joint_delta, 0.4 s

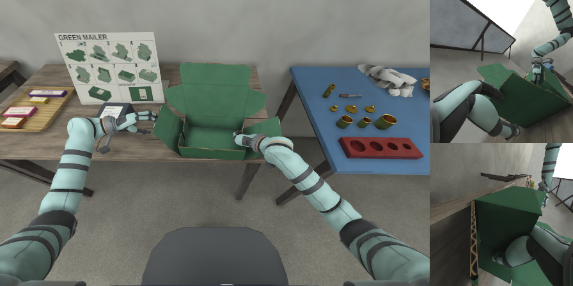R joints 22 29 -28 109 41 -49 -48, 529 -107 822, 81 -7 -58, 9 100 0, 0, tips 12 32 104, 18 42 105, 2 42 105. L joints 25 33 6 82 135 -87 -50, 521 235 888, 26 -67 -69, -25 65 -72, 55, tips 13 -5 105, 18 -73 105, 3 -74 106. Torso joints 228. Base. Head 0 48. Camera 143 1 1340, 56 0 -83, 0 -100 0

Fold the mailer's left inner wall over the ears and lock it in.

R500500498494498506496500t503526487i498484492m503489493 L559495451490503481528501t500500500i500500500 B500500500
